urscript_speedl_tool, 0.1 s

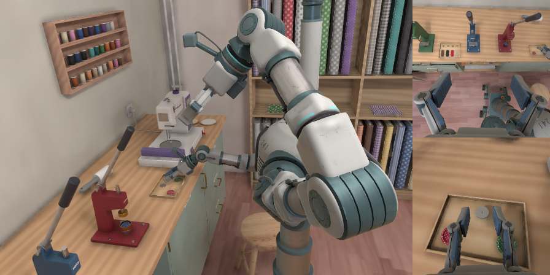R -247 824 1352, -83 55 4, 6 0 100, 40. L -48 237 647, -65 73 21, 28 -2 96, 96. Base. Camera 881, -3 42 91, 100 7 0

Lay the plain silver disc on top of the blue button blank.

speedl(in_tool([-0.007, 0.004, 0.054, 0.00, 0.00, 0.00]), a=5) # right
rq_move(150) # right
speedl(in_tool([0.000, 0.000, 0.000, 0.00, 0.00, 0.00]), a=5) # left
rq_move(0) # left
set_base([0.000, 0.000, 0.00])
